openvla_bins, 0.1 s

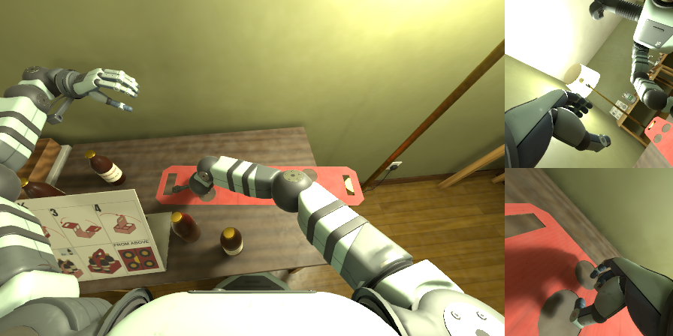R -169 55 782, -7 54 84, 1 -84 54, 27, tips 13 12 91, 13 67 92, 5 37 62, -8 34 55. L -301 -166 502, 79 34 51, -61 33 72, 54, tips 13 -6 105, 18 -73 105, 3 -73 105, -10 -73 102. Base. Head 0 57. Camera 706, 0 -54 -84

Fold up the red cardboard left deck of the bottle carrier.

128 130 131 128 128 128 88 128 128 128 128 128 128 128 128 128 128 128 128 128 128 128 128 128 128 171 128 128 128 128 128 128 128 128 128 128 128 128 128 128 128 128 128
